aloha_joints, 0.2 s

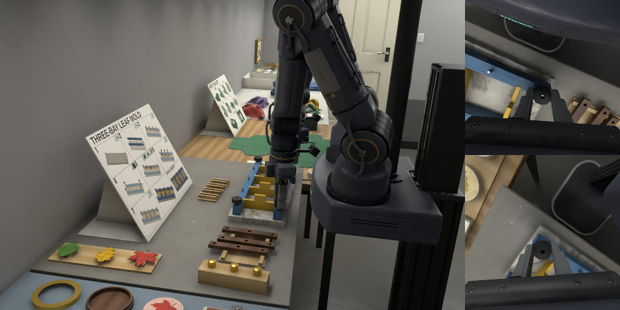R joints -36 30 -57 145 24 13 101, 251 -255 71, 0 0 -100, -64 77 0, 28. L joints -12 32 9 142 -63 27 -80, 260 125 70, 0 0 -100, -32 95 0, 28. Torso joints 590. Base. Camera 191 1263 570, 17 -94 -31, -98 -19 3
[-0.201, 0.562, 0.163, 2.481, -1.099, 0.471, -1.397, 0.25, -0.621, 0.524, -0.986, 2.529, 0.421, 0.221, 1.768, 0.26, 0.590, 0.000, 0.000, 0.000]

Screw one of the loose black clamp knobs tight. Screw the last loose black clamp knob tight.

[-0.102, 0.571, 0.273, 2.481, -1.150, 0.525, -1.885, 0.00, -0.645, 0.548, -1.021, 2.533, 0.587, 0.232, 1.944, 0.40, 0.590, 0.000, 0.000, 0.000]
